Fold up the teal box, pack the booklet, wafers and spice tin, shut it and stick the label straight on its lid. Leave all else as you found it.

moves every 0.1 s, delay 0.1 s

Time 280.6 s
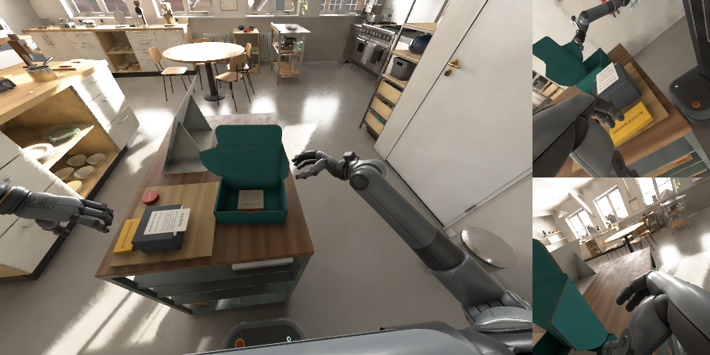C547 R527607361412547499499500600057t516510624i527583625m506584624r484583621e607603256 L372616307497600505403498477084t517504624i528403625m506403625r483403621e378525234

L491497493500497500500e495507487
L494500494500497499500e495509489
L498503495e495510490
L501504497500499498500e495511492
L504506499e495512495
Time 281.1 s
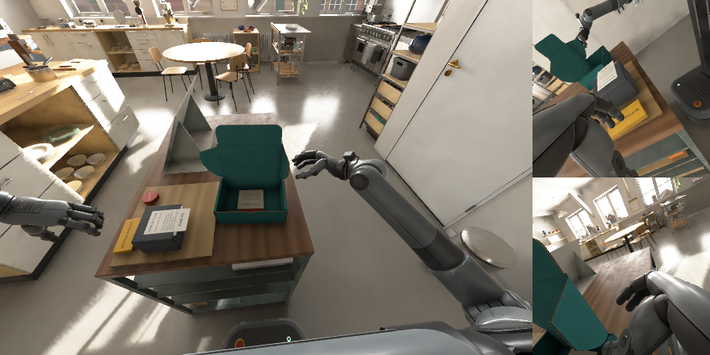C547 R527607361412547499499500600057t516510624i527583625m506584624r484583621e607603256 L370617304499600505404500473084t517504624i528403625m506403625r483403621e376530228

L507507501500500498500
L510508504500501497500
L512508504499502497500e495515502
L513507506499503498500e496513504
L514506507499504498500e497511506
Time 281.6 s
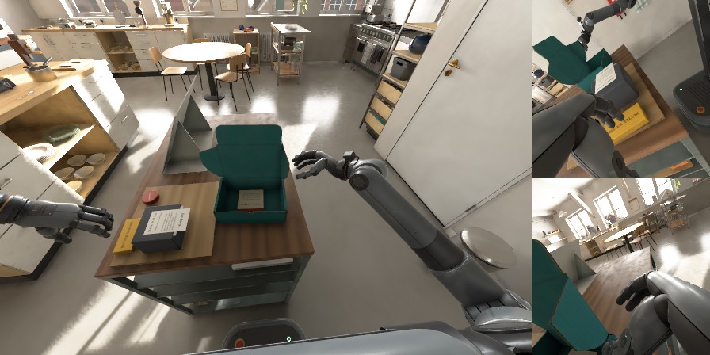C547 R527607361412547499499500600057t516510624i527583625m506584624r484583621e607603256 L375621306503600504403504476084t517504624i528403625m506403625r483403621e374537228

L515507507499504498500e498509506
L514505507499503499500e498508508
L513504507499503500500e498508508
L511504506499503500500e499505507
L510503505499503499500e499505507
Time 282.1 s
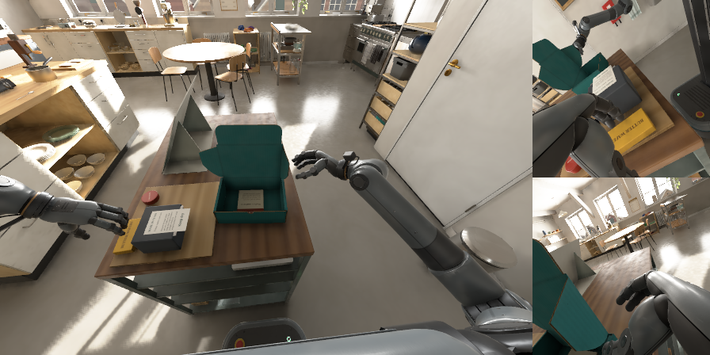C547 R527607361412547499499500600057t516510624i527583625m506584624r484583621e607603256 L383624310505600501402505482084t517504624i528403625m506403625r483403621e373541232

L508502504500503500500e500502504
L506501503500502500500
hold
hold
L500500500
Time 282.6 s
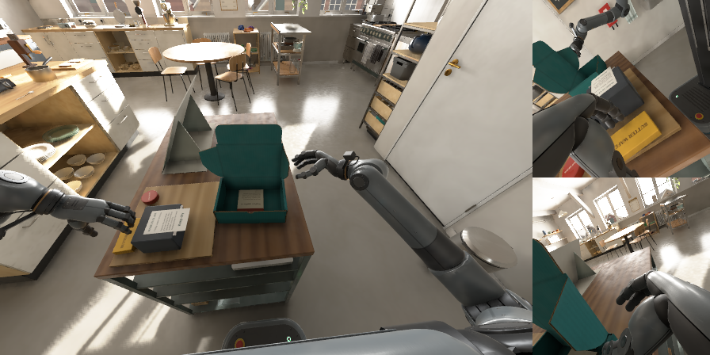C547 R527607361412547499499500600057t516510624i527583625m506584624r484583621e607603256 L385624311505600501401505485084t517504624i528403625m506403625r483403621e372542234

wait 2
L501500500
L502502500
L503503500
L504504500
L504504500
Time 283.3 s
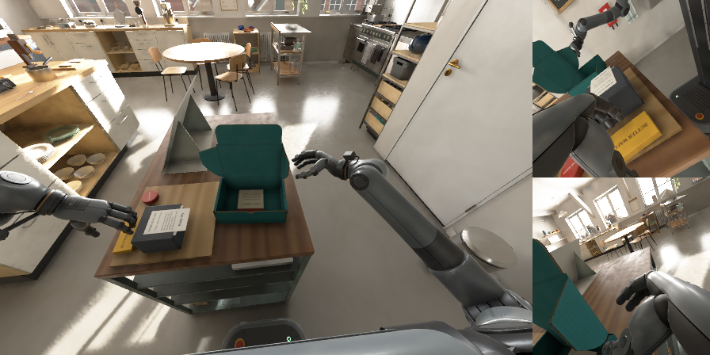C547 R527607361412547499499500600057t516510624i527583625m506584624r484583621e607603256 L386625311505600501401505485084t517504624i528403625m506403625r483403621e372542234

L504504500
L504504500
L503505501
L503505501
L502505500
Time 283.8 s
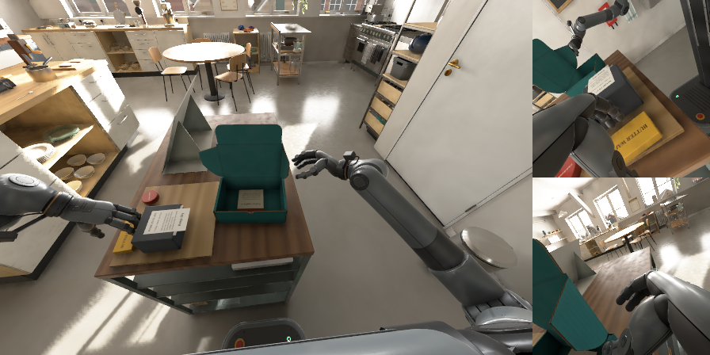C547 R527607361412547499499500600057t516510624i527583625m506584624r484583621e607603256 L388628312505600501401505485084t517504624i528403625m506403625r483403621e372544234

L502505500
L501505500
L500505500
L500506499
L500506499
